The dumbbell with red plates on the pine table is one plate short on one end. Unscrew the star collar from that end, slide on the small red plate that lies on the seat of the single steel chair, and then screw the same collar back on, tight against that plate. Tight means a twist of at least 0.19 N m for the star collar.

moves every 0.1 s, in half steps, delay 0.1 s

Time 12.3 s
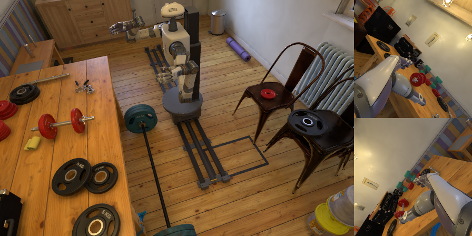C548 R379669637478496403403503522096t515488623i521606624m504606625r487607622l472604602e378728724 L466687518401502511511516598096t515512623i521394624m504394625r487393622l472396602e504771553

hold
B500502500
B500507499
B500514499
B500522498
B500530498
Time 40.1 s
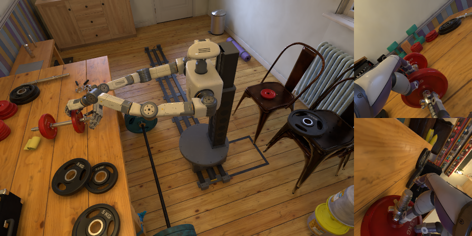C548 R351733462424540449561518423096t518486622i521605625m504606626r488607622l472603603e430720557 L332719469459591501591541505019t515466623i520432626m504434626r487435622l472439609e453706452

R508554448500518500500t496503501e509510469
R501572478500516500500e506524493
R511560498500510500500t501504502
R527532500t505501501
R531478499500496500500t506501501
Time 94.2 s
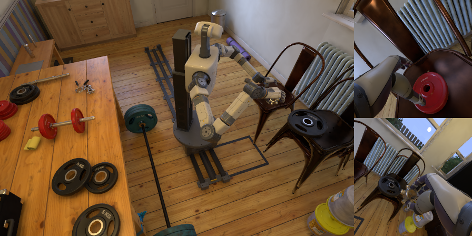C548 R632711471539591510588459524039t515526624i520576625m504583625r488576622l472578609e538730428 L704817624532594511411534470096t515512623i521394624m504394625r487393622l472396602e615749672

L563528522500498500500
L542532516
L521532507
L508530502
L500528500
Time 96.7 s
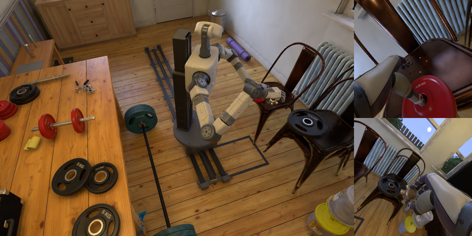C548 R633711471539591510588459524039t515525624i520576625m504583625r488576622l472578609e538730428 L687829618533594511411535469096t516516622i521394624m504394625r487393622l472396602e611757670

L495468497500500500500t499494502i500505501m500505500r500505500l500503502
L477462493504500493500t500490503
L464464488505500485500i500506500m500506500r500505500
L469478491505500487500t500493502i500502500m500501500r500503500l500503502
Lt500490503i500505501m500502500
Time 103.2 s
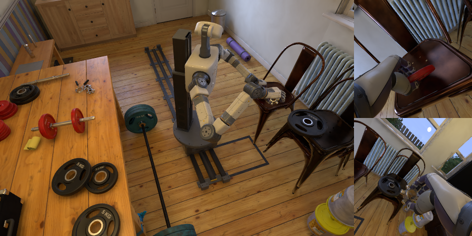C548 R633711471539591510588459524039t514526624i521576625m503583625r488576622l472578609e538730428 L681817615517598506407518468013t516467623i521439625m504439625r488441621l473441609e604759673

L521488507490500526500
L513488505492500519500
L505486503
L500482500
L498476500500500502500
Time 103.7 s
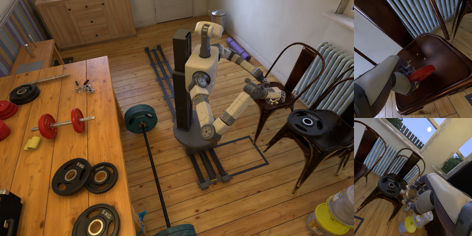C548 R633711471539591510588459524039t514526624i521576625m503583625r488576622l472578609e538730428 L684815616501600500405501468012t517467623i521439625m504440625r488442621l473441609e608755673

L498472500t500473488i499518492
L495468497t500471488i499521492m500510497l500503500
L491462496e506482510
L488460497
L486462497t501468486i496517493l500502499
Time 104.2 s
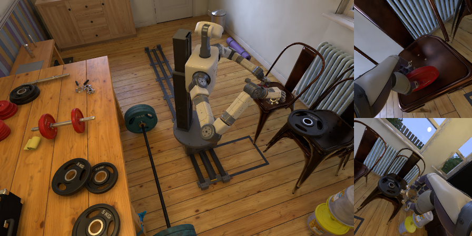C548 R633711471539591510588459524039t514526624i521576625m503583625r488576622l472578609e538730428 L682810615500600500405500468011t516468624i524442625m504442625r488442621l473443610e609753674

L485460495
L487464495
Li499519492l501501500
L498486500
hold
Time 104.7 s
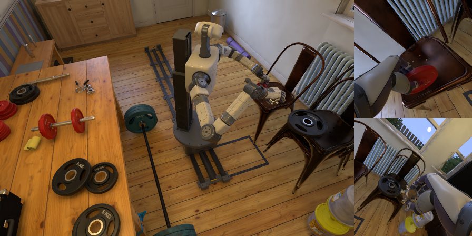C548 R633711471539591510588459524039t514526624i521576625m503583625r488576622l472578609e538730428 L680804615500600500405500468011t516467624i521441625m504442625r488443620l473445609e609751676

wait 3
L498490500
Rt503531489
hold
Lr500501500l500501500
hold
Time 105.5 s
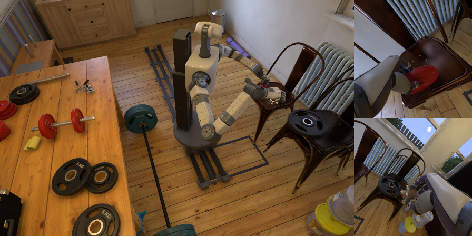C548 R633711471539591510588459524039t515526624i521576625m503583625r488576622l472578609e538730428 L680804614500600500405500468011t516467624i522441625m504442625r488443621l473445609e609751676

hold
L494474499
L493458496
L489438495
L487430493
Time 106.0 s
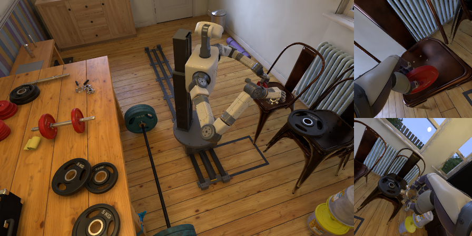C548 R633711471539591510588459524039t515526624i521576625m503583625r488576622l472578609e538730428 L679800614500600500405500468011t516467624i522441626m504442625r488443621l473445609e609750677

L488422489
L491418484500502500500
L495414476500512500500
L499410467500524500500
L503406460500530500500e529478488
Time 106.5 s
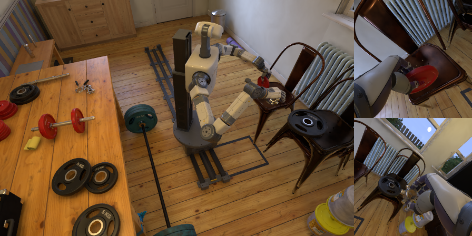C548 R633711471539591510588459524039t515526624i521576625m503583625r488576622l472578609e538730428 L677782610500600500404500473011t516467624i522441626m504442625r488443621l473445609e612746676

L506402454500530500500e535480481
L509400453500532500500e538484476
L507402452500532500500e542484468
L507402452500532500500
L507402452500530500500
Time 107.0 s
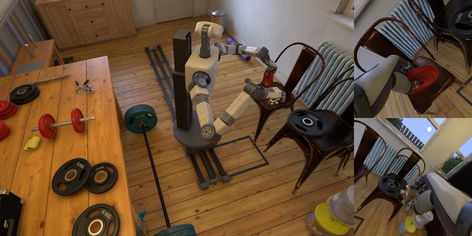C548 R633711471539591510588459524039t515526624i521576625m503583625r488576622l472578609e538730428 L679760599500600500400500500011t516467624i522441626m504442625r488443621l473445609e621742671

L507402450500530500500
L507404452500530500500
L507402452500532500500
L507402452498532500500
L507402452498530500500e542458450
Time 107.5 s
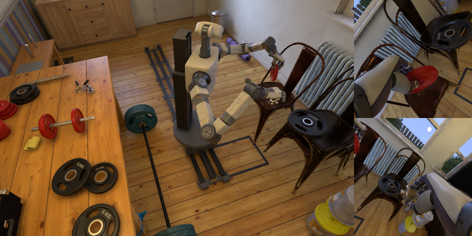C548 R633711471539591510588459524039t515526624i521576625m503583625r488576622l472578609e538730428 L681737587500600501404500527011t516467624i522441626m504442625r488443621l473445609e632736659

L507402452500530500500e537440461
L507402452500532498500e533436462
L506404454500530498500e529434461
L505414458498526500500e522440468
L503430468500520500500l501502499e516448473
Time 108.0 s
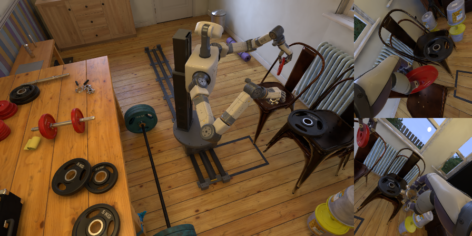C548 R633711471539591510588459524039t515526624i521576625m503583625r488576622l472578609e538730428 L683716575500600500414500551011t516467624i522441626m504442625r488443621l473445609e641723648

L500456482500512500500
hold
hold
hold
L498490502
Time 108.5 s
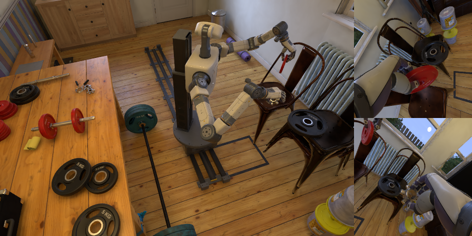C548 R633711471539591510588459524039t515526624i521576625m503583625r488576622l472578609e538730428 L684710572500600500418499557011t516467624i522441626m504442625r488443621l473445609e644716644

hold
hold
B500500498
B500499494
B500499489
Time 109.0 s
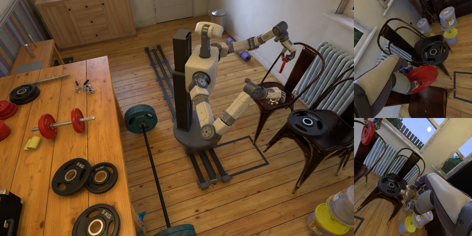C548 R632711470539591510588459523039t515526624i521576625m503583625r488576622l472578609e538730428 L684710572500600500418500557011t516467624i522441626m504442625r488443621l473445609e644716644

B501499484
B501500479
B501499475
B500499470
B501498466
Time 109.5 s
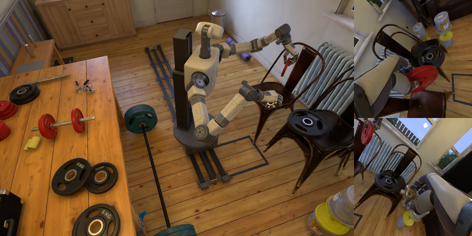C548 R625711463540591507590459517039t515526624i521576625m503583625r488576622l472578609e529730427 L684710560500600500422500563011t516467624i522441626m504442625r488443621l473445609e648716636

B502498462
B503498458
B503498454
Li498520491 B503497449
Lt501469485r500501500 B503496446
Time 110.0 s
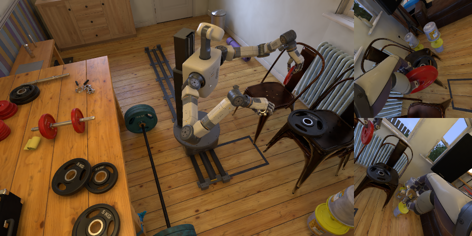C548 R609711448541591501591459503039t515526624i521576625m503583625r488576622l472578609e509730427 L681710535500600500433500574011t516467624i521441626m504442625r488443621l473445609e657716617

B504497442
B505497439
B506496435
B507496432
B508496429
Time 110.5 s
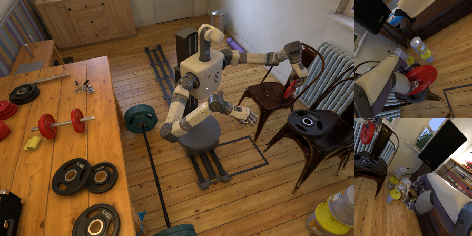C548 R581711430540591492590459483039t515526624i521576625m503583625r488576622l472578609e480730432 L671710499500600500451500587010t515467624i518441625m504442625r488443621l473446609e666716585

B508496425
B509496423
Rt501531489m503480495 B510497420
Ll499501500 B512497418
B512497417
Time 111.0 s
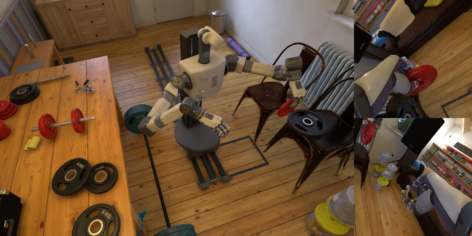C548 R544711416536591482581459459039t514525624i521576625m504583625r488576622l472578609e448730445 L649710457500600501477499597010t515466624i518440625m504442625r488443621l473446609e668716542

B513498414
B514499414
Rt503532489 L499490504498500500500l500499500 B515500412
B515501411
B514501410
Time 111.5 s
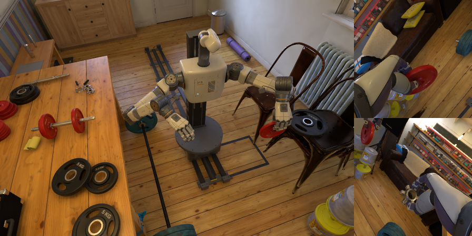C548 R501711412529591471565459435039t513525624i521576625m505583625r488576622l472578609e419730469 L614710418500600500508500600010t515466624i518440625m504442625r488443621l472445609e658716494

B515502409
Rt504532488i498488497 B515504410
B515505410
B514505410
B514506410
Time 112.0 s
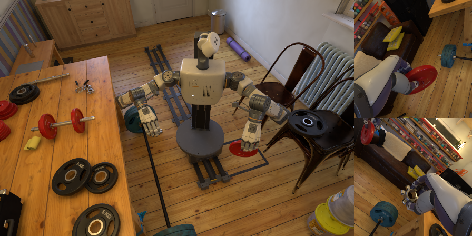C548 R459711422518591463540459418039t514525624i521576625m505583625r488576622l472578609e400730503 L569710391500600500540500591010t515466624i518440625m504442625r488443621l472445609e635716449

B513507411
B512508411
B511509413
B510509414
L501490504 B510509417
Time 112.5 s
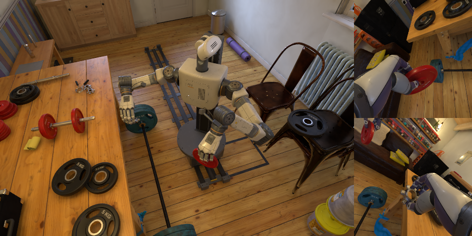C548 R427711446505591460512459409039t514525624i521576625m505583625r488576622l472578609e396730542 L520710382500600500568500574010t515466624i518440625m504442625r488443621l472445609e601716415

Rt505532488 Li502521491r499500500l501501500 B508509419
B507509420
B506508422
Lt500469486i497517492 B505508425
B504508428
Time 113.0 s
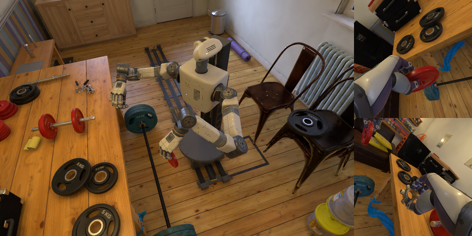C548 R407711476493591460485459410039t516525624i521576625m505583625r488576622l472578609e406730577 L478710388500600500586500551011t516468624i525442625m504442625r487442622l473444609e564716395

B504508431
B503507434
B502506438
B502505440
B502505444
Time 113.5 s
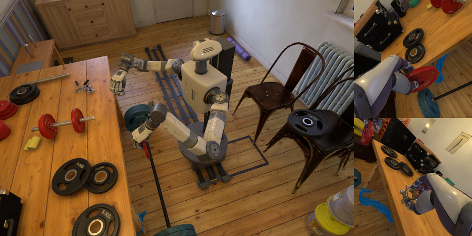C548 R399711506484591463464459416039t516525624i521576625m505583625r488576622l472578609e422730605 L446710403500600500596500529011t515467624i523441625m504442625r487442622l473444609e530716390

B501505447
B500504453
B500503456
B501503460
B501503464
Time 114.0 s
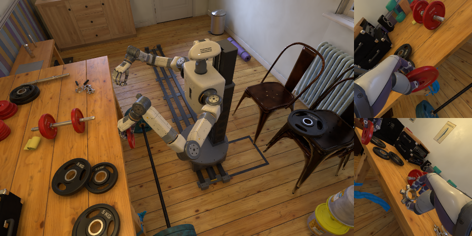C548 R398711530477591466449459424039t516525624i521576625m505583625r488576622l472578609e440730623 L426710420500600500599500511011t515467624i523441625m504442625r487442622l473444609e506716392

Lt502469486i497518492r501502500l500502499 B500502469
B500502473
B500501478
Rt502532488m501480495 B500501482
B500501487
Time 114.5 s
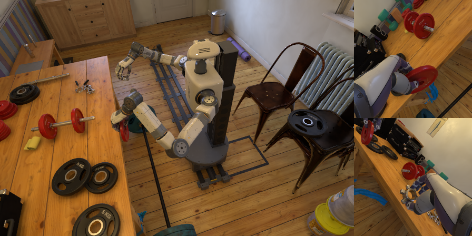C548 R399711544474591469442459430039t516525624i521576625m505583625r488576622l472578609e451730632 L416710431500600500600500501011t515467624i519441625m504442625r488443622l472445609e491716395

B500501492
Li501519492r500502499
hold
hold
L485496513500498500500
